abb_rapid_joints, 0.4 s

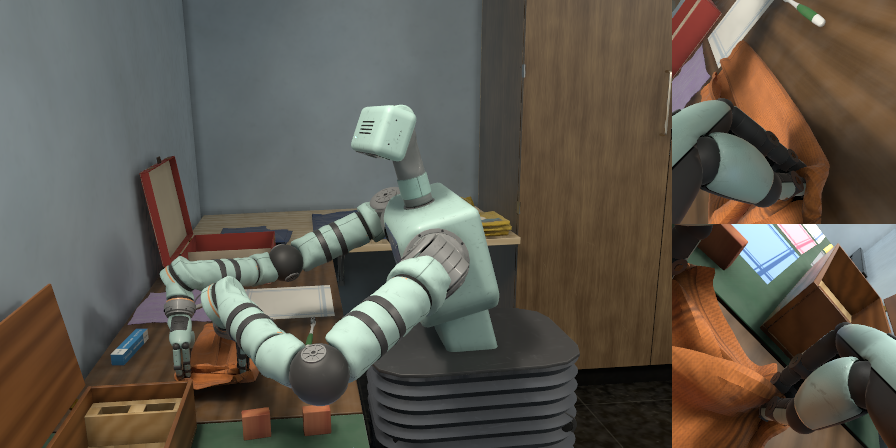R joints 83 9 -37 52 101 -86 -22, 593 115 57, -1 7 -100, 0 100 7, 0, tips 11 31 105, 18 42 105, 4 44 107. L joints 63 56 -45 110 115 -84 -7, 476 114 56, -1 6 -100, -1 100 6, 0, tips 12 -31 105, 18 -42 105, 5 -41 105. Torso joints 147. Base. Camera 331 1269 625, -5 -97 -23, -100 6 -3
T_ROB_R: MoveAbsJ [82.7,8.9,-36.9,51.6,101.1,-85.6,-22.2], vmax, fine, tool0;
T_ROB_R: g_MoveTo 0.0;
T_ROB_R: Set_thumb [11.4,30.8,104.9];
T_ROB_R: Set_index [17.7,41.9,105.4];
T_ROB_R: Set_middle [3.9,44.0,106.5];
T_ROB_L: MoveAbsJ [63.5,55.9,-44.6,109.8,114.7,-84.4,-6.6], vmax, fine, tool0;
T_ROB_L: g_MoveTo 0.0;
T_ROB_L: Set_thumb [12.2,-30.5,105.5];
T_ROB_L: Set_index [17.9,-41.8,105.4];
T_ROB_L: Set_middle [4.5,-41.4,104.8];
Set_torso [146.5];
Set_base [0.0,0.0,0.0];

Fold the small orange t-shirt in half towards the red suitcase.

T_ROB_R: MoveAbsJ [81.0,15.1,-33.7,61.1,106.5,-89.4,-17.9], vmax, fine, tool0;
T_ROB_R: Set_thumb [17.0,66.0,85.5];
T_ROB_R: Set_index [15.4,19.7,92.5];
T_ROB_R: Set_middle [4.3,29.5,98.3];
T_ROB_L: MoveAbsJ [74.7,53.5,-49.0,109.8,117.7,-89.9,4.2], vmax, fine, tool0;
T_ROB_L: Set_thumb [17.2,-67.5,85.5];
T_ROB_L: Set_index [14.8,-18.2,93.1];
T_ROB_L: Set_middle [4.1,-31.7,99.2];
Set_base [0.1,-0.1,0.0];
